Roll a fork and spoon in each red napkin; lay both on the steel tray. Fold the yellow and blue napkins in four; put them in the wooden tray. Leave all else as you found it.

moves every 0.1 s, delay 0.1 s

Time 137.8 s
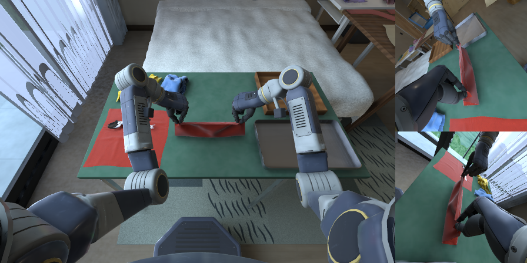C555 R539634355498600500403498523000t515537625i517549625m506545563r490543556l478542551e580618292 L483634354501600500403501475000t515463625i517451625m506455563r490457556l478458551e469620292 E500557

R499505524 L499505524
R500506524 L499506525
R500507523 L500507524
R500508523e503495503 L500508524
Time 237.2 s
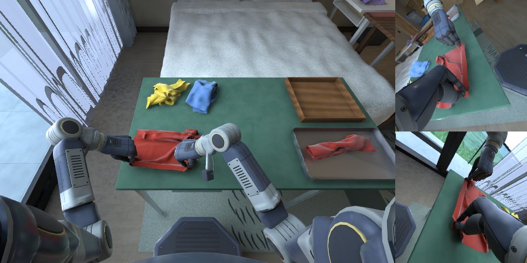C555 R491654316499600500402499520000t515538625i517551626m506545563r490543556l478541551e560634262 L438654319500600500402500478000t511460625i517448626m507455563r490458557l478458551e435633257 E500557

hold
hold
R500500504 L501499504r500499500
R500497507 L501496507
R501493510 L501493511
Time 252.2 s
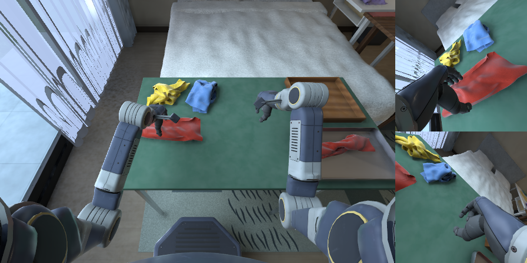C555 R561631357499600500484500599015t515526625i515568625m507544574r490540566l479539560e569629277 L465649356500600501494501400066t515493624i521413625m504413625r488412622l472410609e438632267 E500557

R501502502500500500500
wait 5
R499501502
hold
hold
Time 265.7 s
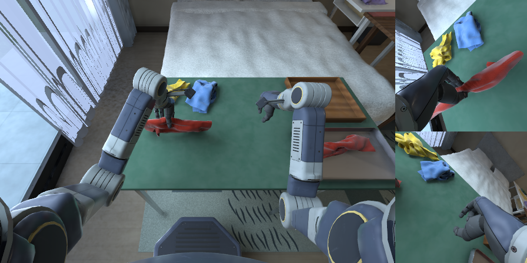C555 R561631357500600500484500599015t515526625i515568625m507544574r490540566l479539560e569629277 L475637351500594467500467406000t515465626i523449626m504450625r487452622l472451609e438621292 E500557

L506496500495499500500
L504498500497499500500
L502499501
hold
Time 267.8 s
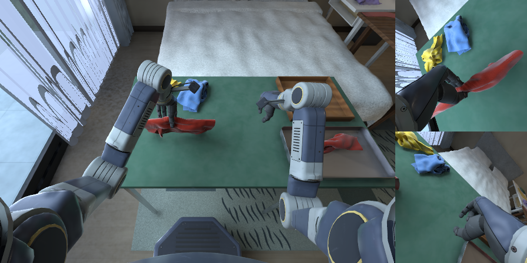C556 R562631357500600500484500599015t515526625i515568625m507544574r490540566l479539560e570629276 L477635350501593463501463407000t515465626i523449626m504450625r487452622l472451609e440620295 E500557

B491443500
B490439500
B489436500
B489434500
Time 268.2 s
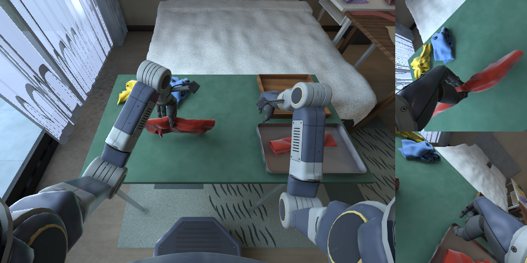C556 R562631357500600500484500599015t515526625i515568625m507544574r490540566l479539560e569629276 L477635350501593463501463407000t515465626i523449626m504450625r487452622l472451609e439620295 E500557

B489434500
B489434500
B490437500
B491440500
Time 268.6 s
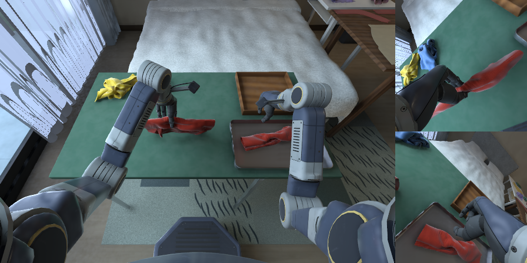C555 R561631357500600500484500599015t515526625i515568625m507544574r490540566l479539560e569629277 L476635350500593463501463407000t515465626i523449626m504450625r487452622l472451609e438620295 E500557

B491445500
B492451501
B493458501
B494465500
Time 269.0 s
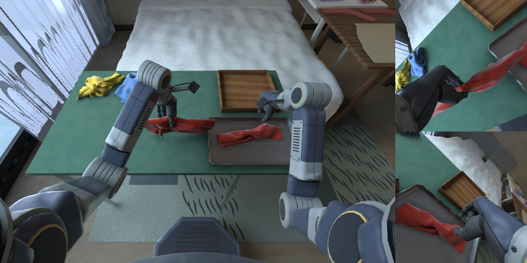C555 R561631357499600500484500599015t515526625i515568625m507544574r490540566l479539560e568629277 L476635350500593463501463407000t515465626i523449626m504450625r487452622l472451609e438620295 E500557

B495473500
B497482500
B499492500
hold
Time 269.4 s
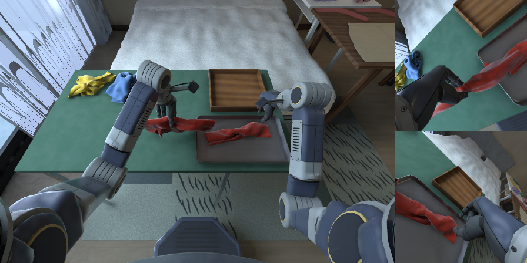C555 R561631357499600500484500599015t515526625i515568625m507544574r490540566l479539560e568629277 L476635350500593463501463407000t515465626i523449626m504450625r487452622l472451609e437620295 E500557

hold
hold
hold
hold
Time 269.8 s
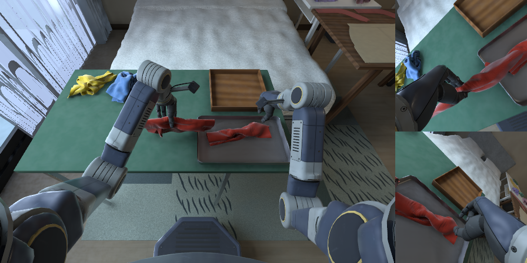C555 R562631357500600500484500599015t515526625i515568625m507544574r490540566l479539560e569629277 L477635350501593463501463407000t515465626i523449626m504450625r487452622l472451609e439620295 E500557

hold
hold
hold
hold
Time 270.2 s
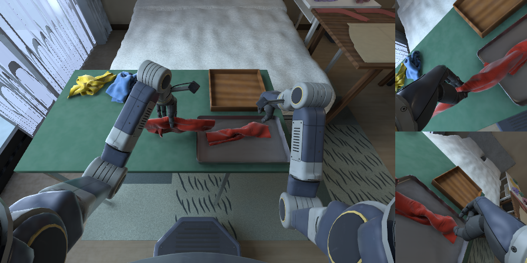C555 R561631357500600500484500599015t515526625i515568625m507544574r490540566l479539560e569629277 L477635350501593463501463407000t515465626i523449626m504450625r487452622l472451609e439620295 E500557

Rt500494501i500507502m499501505r500500502 L500501502
Rt499482502i501519502m498506526r499499519l501497507
Rt500470500i503530500m497531545r498513543l500503530
Rt500469497i505529497m496554542r495551552l496531547 L500502502
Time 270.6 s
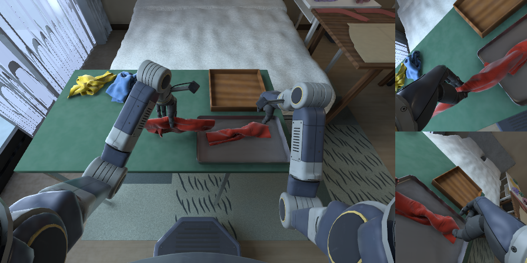C555 R561631357500600500484500599045t515509627i516587627m504551602r490539588l479535571e569629277 L476635350501593463501463407000t515465626i523449626m504450625r487452622l472451609e439620295 E500557

Ri505519497m497547524r496560535l493565533
Rt500489498m502532506r500550511l494556513
Rm502515500r502523499l496531496
Rr501510498l499511495
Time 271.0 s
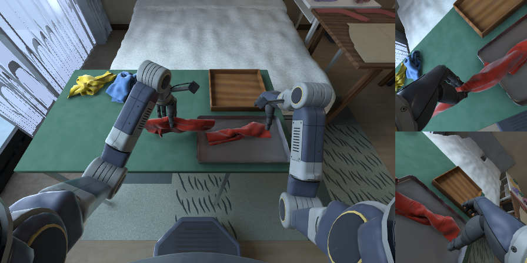C555 R561631357500600500484500599096t515488623i521605625m503603626r487603623l473599605e569629277 L476635350501593463501463407000t515465626i523449626m504450625r487452622l472451609e439620295 E500557

Rr500504499l499506497
hold
Rt500505501i500498500m500498500r500498500l500499501
R500504502t500509502i500495501m500495500r500495500
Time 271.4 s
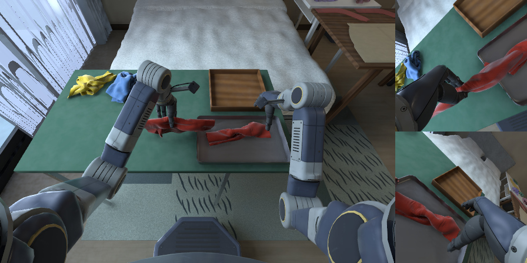C555 R561631357500600500484500599096t515489623i521603625m504606625r487606622l472603603e569629277 L476635350501593463501463407000t515465626i523449626m504450625r487452622l472451609e439620295 E500557

R499506503t500508501m500495500r500495500l500497502
R499510503m500495500r500495500l500498501
R499514504t500502500m500495500r500495500l500498501
R499516505500499500500
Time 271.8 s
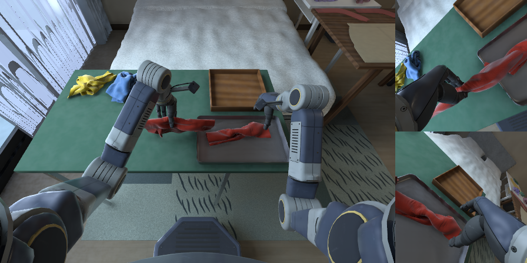C555 R561635358500600500484500599085t515497624i521595627m504599625r487599622l472598606e568630275 L476635350501593463501463407000t515465626i523449626m504450625r487452622l472451609e439620295 E500557

R498518506t500502500i500508498m500499500
R498520506500499500500t500509501i500504499m500499500
R498520505t500499500i500503498
R498520505t500497500
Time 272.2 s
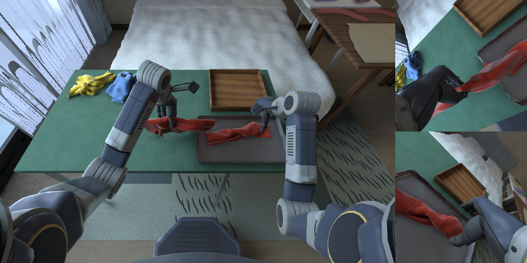C555 R561642359500600500483500599081t515502625i521599626m504597625r487597622l472597606e567631272 L476635350501593463501463407000t515465626i523449626m504450625r487452622l472451609e439620295 E500557

R498520505500499500500i500498499
R498518504i500498500
R498517504
R499514503
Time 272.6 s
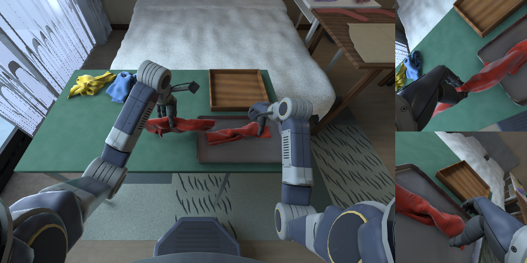C555 R560650360500600499482500598085t515497625i521597625m504597625r487597622l472597606e565632270 L476635350501593463501463407000t515465626i523449626m504450625r487452622l472451609e439620295 E500557

R499510503
R499507503
hold
R500502502
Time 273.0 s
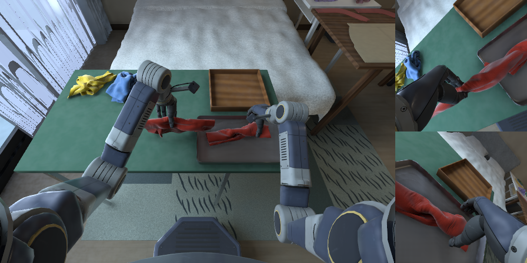C555 R560652361500600500482500598085t515497625i521597625m504597625r487597622l472597606e565632269 L476635350501593463501463407000t515465626i523449626m504450625r487452622l472451609e439620295 E500557

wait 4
R500504502
R500505502
R499507502
R499508502
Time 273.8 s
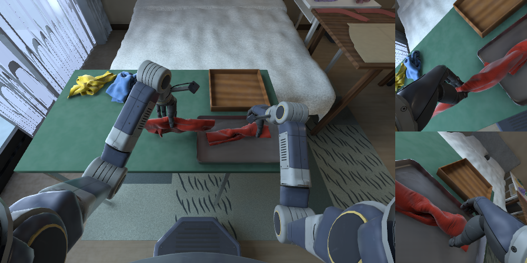C555 R560653361500600500482500598085t515497625i521597625m504597625r487597622l472597606e565632269 L476635350501593463501463407000t515465626i523449626m504450625r487452622l472451609e439620295 E500557

R499508502
R500508502
R500508502
R500508502
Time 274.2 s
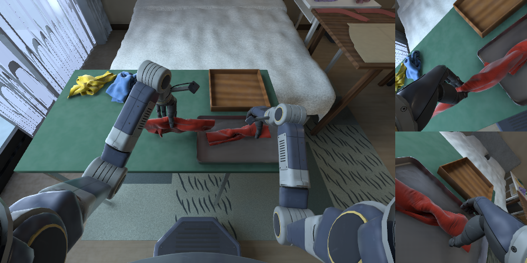C555 R560655361500600500482500598085t515497625i521597625m504597625r487597622l472597606e564632268 L476635350501593463501463407000t515465626i523449626m504450625r487452622l472451609e439620295 E500557

R500508502
R500508502
R499507502
R499507502
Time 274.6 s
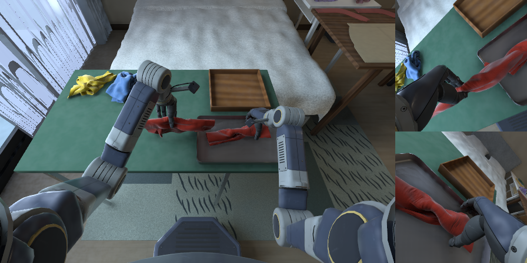C555 R560658361500600500482500598085t515497625i521597625m504597625r487597622l472597606e564633267 L476635350501593463501463407000t515465626i523449626m504450625r487452622l472451609e439620295 E500557

R499507502
R500507502500500500500
hold
R500503503m500502500
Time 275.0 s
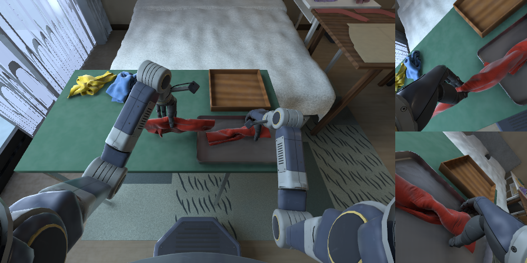C555 R560660361500600500482500598084t515497625i521597625m504595625r487597622l472597606e563633267 L476635350501593463501463407000t515465626i523449626m504450625r487452622l472451609e439620295 E500557

hold
Rm500503500
hold
Rt500502500i500497500m500498500r500497500l500497501
Rt500511500i500489500m500489500r500488500l500489503
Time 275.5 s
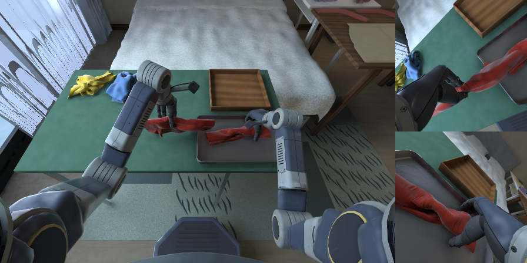C555 R560660361500600500482500598083t515497625i521596625m504596625r487596622l473596607e563633267 L476635350501593463501463407000t515465626i523449626m504450625r487452622l472451609e439620295 E500557

Ri500489500m500488500r500488500l500488503
Rt500510500i501489500m500488500r500488500l500488501
Rt500509500i501489500m500488500r500488500
Rt500509500i500488500m500488500r500488500
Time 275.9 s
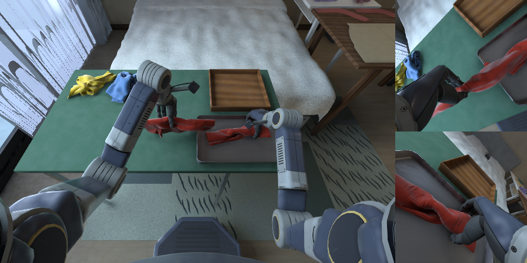C555 R560660361500600500482500598056t515510625i521581626m504581626r487580622l473578611e563633267 L476635350501593463501463407000t515465626i523449626m504450625r487452622l472451609e439620295 E500557

Rt500509500i500488500m500488500r500488500l499495499
Rt500510500i500489500m500494500r500495500l499492499
Rt500510500i500494500m500494500r500495500l500492499
Rt501502499i500496499m500498499r500494500l500494500
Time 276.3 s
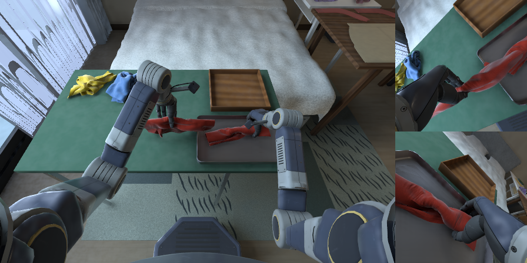C555 R560660361500600500482500598036t515519625i521570626m504570626r487570622l472571609e563633267 L476635350501593463501463407000t515465626i523449626m504450625r487452622l472451609e439620295 E500557

Rt501506499i500493499m500495499r500491500l500492500
Rt501510498i499491498m500494499r500492500l500493500
Rt501512498i499491498m500494499
R500502503t500510498i500493498m500496499r500497500l500497500
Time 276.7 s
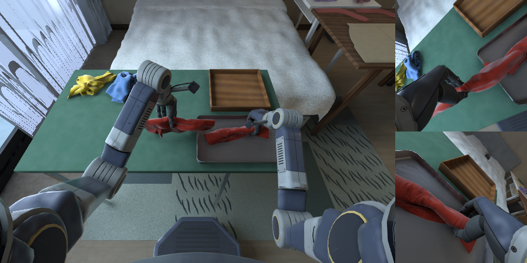C555 R560660361500600500482500598021t516527623i521563624m504563624r487560622l472563609e563633267 L476635350501593463501463407000t515465626i523449626m504450625r487452622l472451609e439620295 E500557

Rm500497500r500498500l500497500
R499502504i500496500m500497500r500498500l500497500
Rt500501500i500498500r500498500
R500502503t500499501i500498501r500497500l500498500
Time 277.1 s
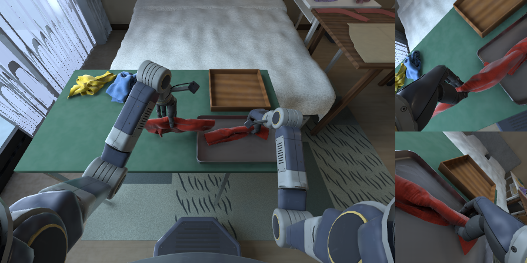C555 R560660361500600500482500598013t515531623i521560624m504560624r487558622l472559609e564633267 L476635350501593463501463407000t515465626i523449626m504450625r487452622l472451609e439620295 E500557

R500502503t500498501m500499501r500497500l500498500
Rl500497500
R500503503m500498501r500497500l501497500
R500503504i500498500
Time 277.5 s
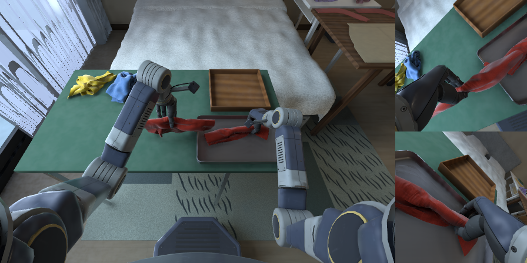C555 R560660362500600500482500598015t515529624i521559625m504559625r487555622l472556609e564633267 L476635350501593463501463407000t515465626i523449626m504450625r487452622l472451609e439620295 E500557

Rr500498500l500498500
R499502503m500499500r500498500
Rm500499500l500498500
R500502503
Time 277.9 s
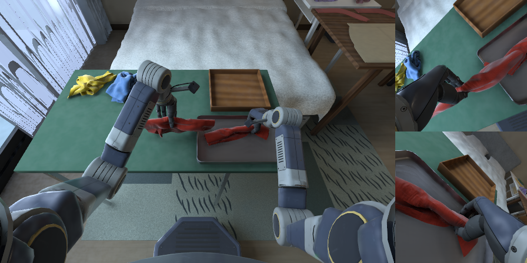C555 R560660362500600500482500598014t515528624i521558625m504557625r487552622l472554609e564632268 L476635350501593463501463407000t515465626i523449626m504450625r487452622l472451609e439620295 E500557

Ri500499500m500499500
R500502503
Rr500499500
hold
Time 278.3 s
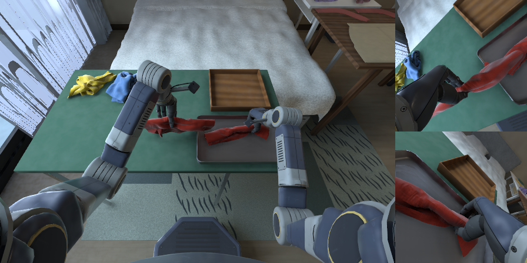C555 R560660363500600500482500598013t515528624i521557626m504556625r487552622l472553609e564632268 L476635350501593463501463407000t515465626i523449626m504450625r487452622l472451609e439620295 E500557

Ri500499500m500499500l500499500
hold
Rt500501501
Ri500498500
Rt500502500r500499500
Rt500503500i500497500m500498500r500498500l500499500
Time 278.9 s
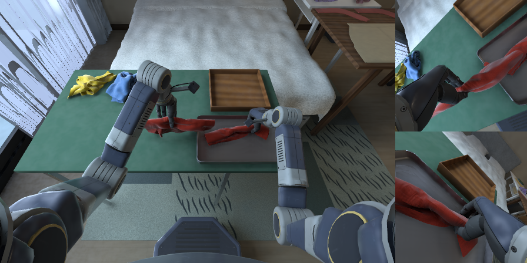C555 R560660363500600500482500598012t515528625i521557626m504555625r487551622l472552609e564632268 L476635350501593463501463407000t515465626i523449626m504450625r487452622l472451609e439620295 E500557

Ri500497499l500498500
Rt500503500
Rt500503499i500497499m500498499r500498500l500498500
Rm500499500
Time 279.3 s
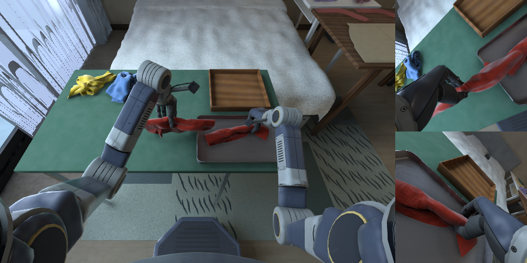C555 R560660363500600500482500598009t515530625i521556626m504553625r487549622l472551609e564632268 L476635350501593463501463407000t515465626i523449626m504450625r487452622l472451609e439620295 E500557

hold
hold
hold
hold
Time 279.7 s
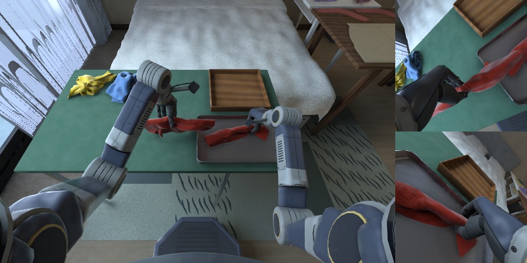C555 R560660363500600500482500598008t515530624i521555626m504553625r487547622l472549609e564632268 L476635350501593463501463407000t515465626i523449626m504450625r487452622l472451609e439620295 E500557

hold
hold
hold
hold
R500503502500501500500
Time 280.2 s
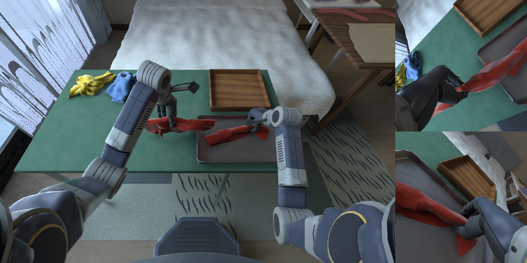C555 R560660363500600500482500598008t515530624i521555626m504553626r487547622l472549609e564632268 L476635350501593463501463407000t515465626i523449626m504450625r487452622l472451609e439620295 E500557

R500503503500502500500
R500502503500503500500
R500502503500504500500
R500502504500505500500
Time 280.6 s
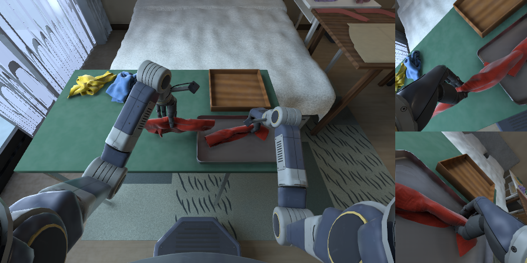C555 R560660363500600500486500599008t515531624i521555626m504553626r487547622l472549609e564632268 L476635350501593463501463407000t515465626i523449626m504450625r487452622l472451609e439620295 E500557

R501502504499505500500
R501502504499506500500
R501502504500506500500
R501502504500506500500t500502500
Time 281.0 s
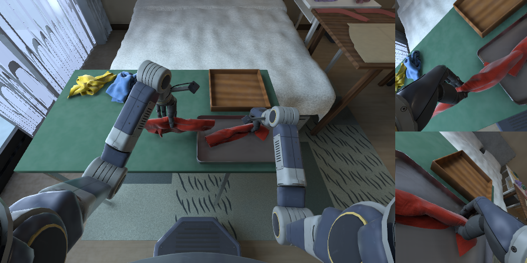C555 R560660364500600500494500600007t515531624i521554626m504553626r487547622l472549609e564632269 L476635350501593463501463407000t515465626i523449626m504450625r487452622l472451609e439620295 E500557

R501502504500506500500
R500502504500506500500
R500502504500506500500m500499500
R501502504500506500500t500502500
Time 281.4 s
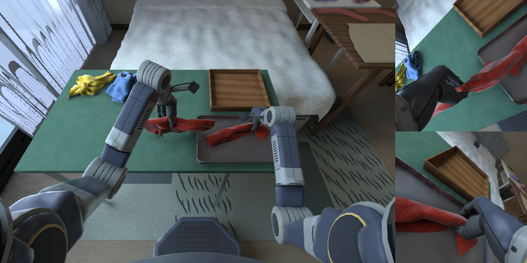C555 R561659365500600500504500600007t515531624i521554625m504553626r487547622l472549609e563632269 L476635350501593463501463407000t515465626i523449626m504450625r487452622l472451609e439620295 E500557

R501502504500505499500i500498500
R501502504500505499500
R500502504500504500500t500502500m500499500
R500502503500503500500i499497500
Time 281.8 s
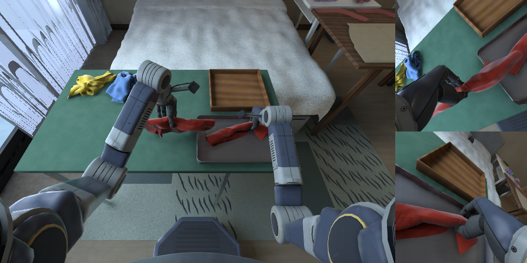C555 R561659365500600500512500599006t515532625i522554626m504552626r487547622l472549609e563632270 L477635350501593463501463407000t515465626i523449626m504450625r487452622l472451609e439620295 E500557

R500503502499503500500t500503499
R500503502m500498499
Rt500504500i500496499
Rt500503500
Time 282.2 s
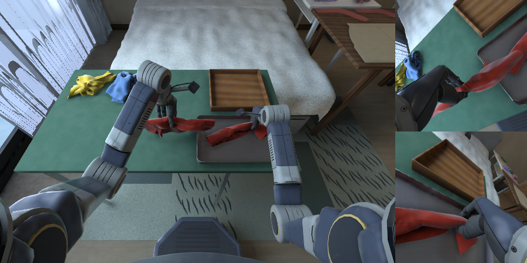C555 R562659366500600499515500599004t515532624i521553626m504551625r487547622l472549609e563632270 L476635350501593463501463407000t515465626i523449626m504450625r487452622l472451609e439620295 E500557

hold
Rt500504499i500497499m500498500
hold
R499502502500499500500
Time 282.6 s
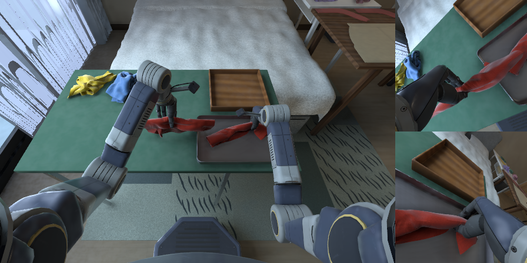C555 R562659366500600499515500599003t515532625i521552626m504550626r487547622l472549609e563632270 L477635350501593463501463407000t515465626i523449626m504450625r487452622l472451609e439620295 E500557

R499502502500497500500
R500502502500495500500
R500502502500493500500
R499502501500491500500
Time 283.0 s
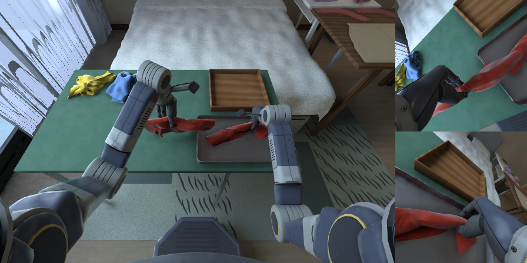C555 R561659365500600500510500600003t515532625i521552626m504550626r487547622l472549609e563632270 L477635350501593463501463407000t515465626i523449626m504450625r487452622l472451609e439620295 E500557

R499502501500490500500
R499502501500489500500
R500502501500489501500
R499503501500489501500
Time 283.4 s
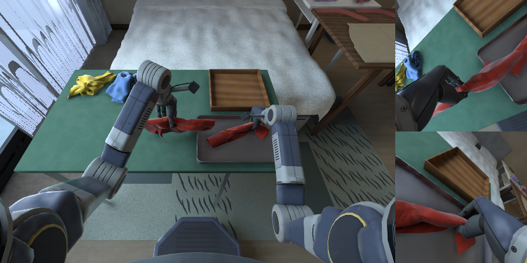C555 R561659365500600500494500600003t515532625i522552626m504549626r487547622l472549609e564632270 L476635350501593463501463407000t515465626i523449626m504450625r487452622l472451609e439620295 E500557

R499503501500488500500
R500502501500488500500
R500502502500489500500
R499502502500489500500
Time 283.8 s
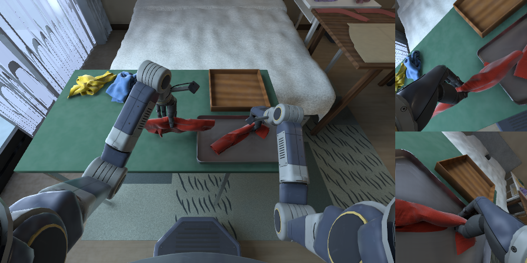C555 R561659365500600500477500597003t515532625i522552626m504549625r487547622l472549609e566631271 L476635350501593463501463407000t515465626i523449626m504450625r487452622l472451609e439620295 E500557

R499502501500489500500
R499502501500489500500
R499502501500490500500
R500502501500492500500
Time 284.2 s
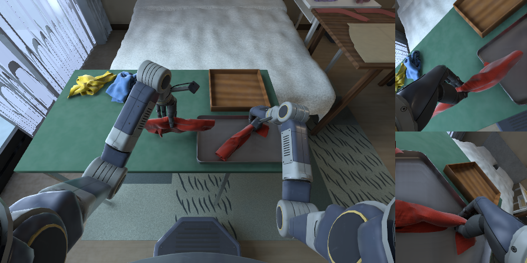C555 R561659364500600500462500592003t515532625i522552626m504549625r487547622l472549609e567631273 L476635350501593463501463407000t515465626i523449626m504450625r487452622l472451609e439620295 E500557

R500502502500495500500
R500502502500497500500
hold
hold
